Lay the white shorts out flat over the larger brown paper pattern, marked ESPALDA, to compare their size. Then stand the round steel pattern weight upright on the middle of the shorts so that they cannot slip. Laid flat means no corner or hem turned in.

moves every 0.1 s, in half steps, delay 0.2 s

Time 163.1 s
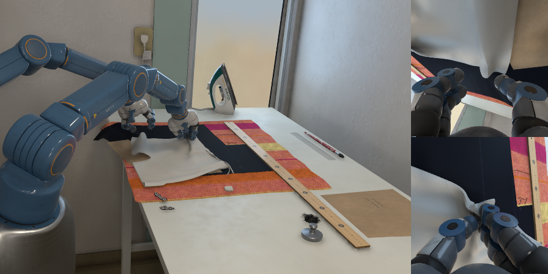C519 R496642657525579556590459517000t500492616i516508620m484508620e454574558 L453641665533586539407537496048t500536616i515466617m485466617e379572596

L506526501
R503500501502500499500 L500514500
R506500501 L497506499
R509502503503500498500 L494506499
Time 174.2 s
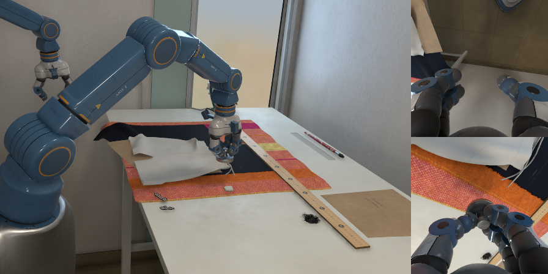C519 R520625584507599510570488571007t500486614i516515616m485515616e474542521 L384606635506599516411513456050t500537616i515465617m485465617e333527570

R419502591503476498500
R420504592502478496500
R420508592502478496500
R420512592502478496500
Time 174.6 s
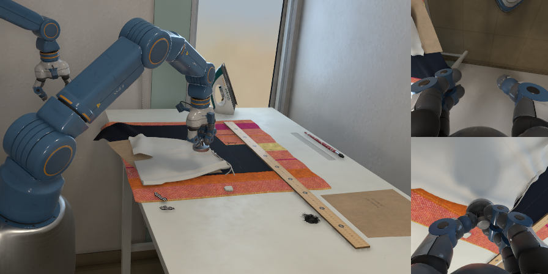C519 R500627607507599513554485583007t500486614i516515617m485515616e468545532 L384606635506598516411513456050t500537616i515465617m485465617e333527570

R425518589503478498500
R445538576503482498500
R467558556502490499500
R487566531502494499500
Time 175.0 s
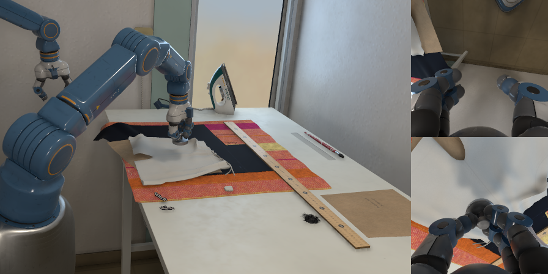C519 R486634626507599516541483590007t500486614i516515617m485515616e461555545 L383606635506598516411513456050t500537616i515465617m485465617e333527570

R499560513502498499500
R504544502
R502530499t500504498i498495498m502496498
R502514499t500501499i499498499m501499499
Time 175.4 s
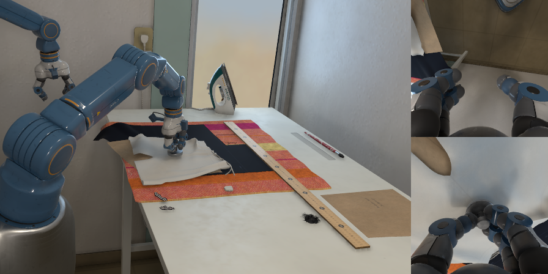C519 R486646629507599516540483590007t500486614i516515617m485515616e461564551 L384606635506598516411513456050t500537616i515465617m485465617e333527570

Rt500499500i500501500m500501500
Rt500498501
Rt500497501i499502500m501502500
Rt500496501i499502500m501502500
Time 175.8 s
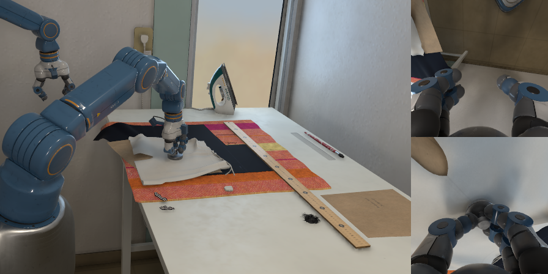C519 R486647629507598516540482590008t500486613i516517617m484516616e461565551 L383606635506598516411513456050t500537616i515465617m485465617e333527570

Rt500491501i499506500m501506500
Rt500483502i499512500m501513500
Rt500481502i498513499
Rt500482502i499508500m500507501
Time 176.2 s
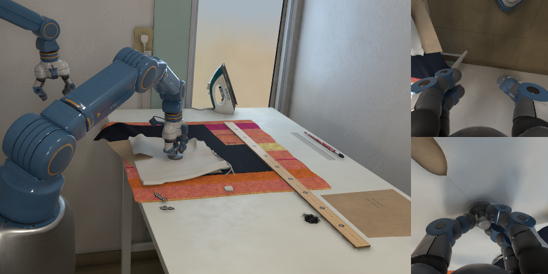C519 R486647629507598517540482590019t500480613i516522617m485521616e461565551 L383606635506598516411513456050t500537616i515465617m485465617e333527570

Rt500491501i500503500
Rt500500501i500500501
R499498498t500504501
hold
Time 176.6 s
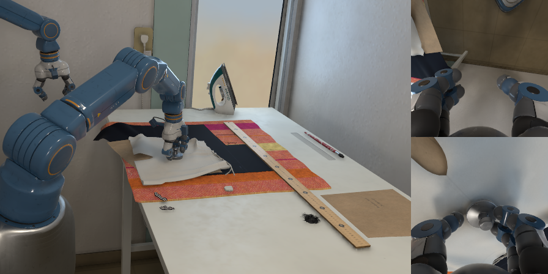C519 R486647629507598516540482590041t500465616i515529617m485529617e461565551 L384606635506599516411513456050t500537616i515465617m485465617e333527570

Rt500503500
hold
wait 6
R499474498
R498448497
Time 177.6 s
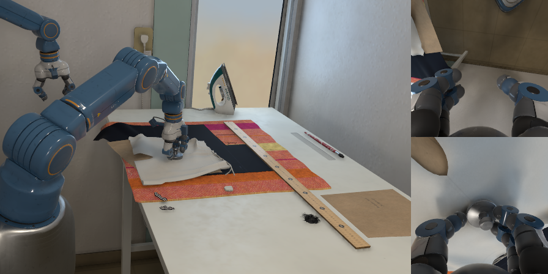C519 R486647629507598516540482590036t500470616i515529617m485529617e461565551 L384606635506599516411513456050t500537616i515465617m485465617e333527570

R494424487
R489410473
R482410459
R475416445
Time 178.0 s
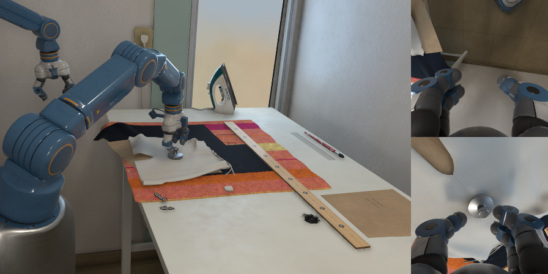C519 R485635627507598516540482590036t500470616i515529617m485529617e460555546 L384606635506599516411513456050t500537616i515465617m485465617e333527570

R473426434
R468434427
R465444422
R465450422
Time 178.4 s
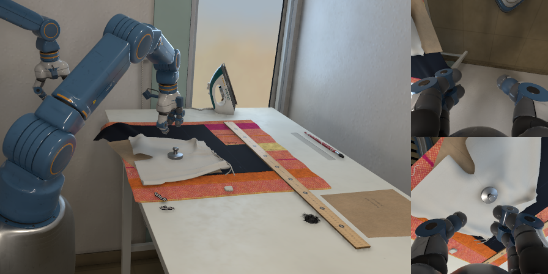C519 R479617614507598517540482590036t500470616i515529617m485529617e457537532 L384606635506599516411513456050t500537616i515465617m485465617e333527570

R468460427
R473470439
R480480453
R485486467
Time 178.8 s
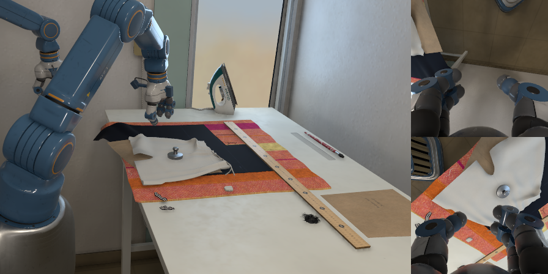C519 R472607598507598517540482590036t500470616i515529617m485529617e454526516 L383606635506599516411513456050t500537616i515465617m485465617e333527570

R492492484
hold
R500500500
hold
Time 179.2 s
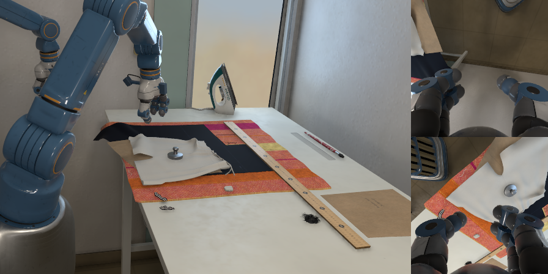C519 R469605592507598516540482590036t500470616i515529617m485529617e454524512 L383606635506599516411513456050t500537616i515465617m485465617e333527570

hold
hold
hold
hold
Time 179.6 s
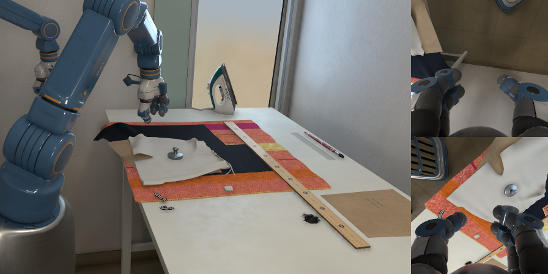C519 R469605592507598516540482590036t500470616i515529617m485529617e454524512 L383606635506598516411513456050t500537616i515465617m485465617e333527570

hold
hold
hold
hold
